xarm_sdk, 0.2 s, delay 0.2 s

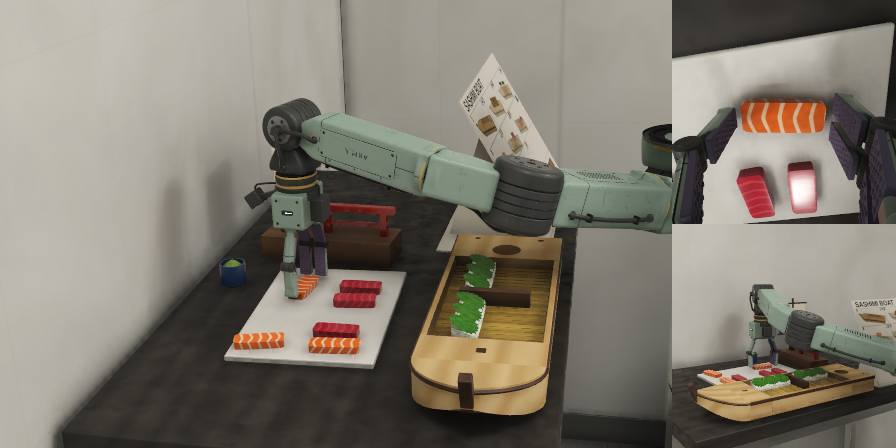R 799 173 33, 0 0 -100, -13 -99 0, 80. Base. Camera 377 1584 652, 23 -91 -34, -97 -23 -5
arm.set_servo_cartesian([799.2, 173.4, 33.2, 180.0, 0.1, -7.2])
arm.set_gripper_position(565)
base.move(0.0, 0.0, 0.0)

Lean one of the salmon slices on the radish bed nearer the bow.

arm.set_servo_cartesian([799.1, 174.1, 30.0, 180.0, 0.0, -7.2])
arm.set_gripper_position(473)
